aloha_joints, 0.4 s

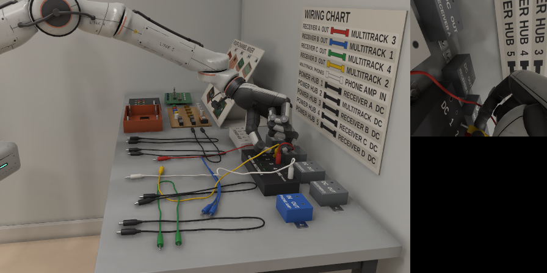R joints -36 61 55 -82 58 24, 827 316 56, 27 -65 -71, 93 37 2, 0, tips 25 54 155, 28 79 157, 9 64 88, -15 61 79, -31 60 72. Torso joints 449. Base. Camera 839 -590 422, -20 92 -34, 98 21 0
[-0.628, 1.072, 0.960, -1.439, 1.006, 0.423, 0.00, 0.025, 0.054, 0.155, 0.028, 0.079, 0.157, 0.009, 0.064, 0.088, -0.015, 0.061, 0.079, -0.031, 0.060, 0.072, 0.449, 0.000, 0.000, 0.000]

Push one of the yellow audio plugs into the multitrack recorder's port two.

[-0.643, 1.083, 0.941, -1.437, 1.026, 0.412, 0.00, 0.027, 0.069, 0.147, 0.029, 0.064, 0.149, 0.009, 0.064, 0.089, -0.015, 0.061, 0.079, -0.031, 0.059, 0.073, 0.449, 0.000, 0.000, 0.000]
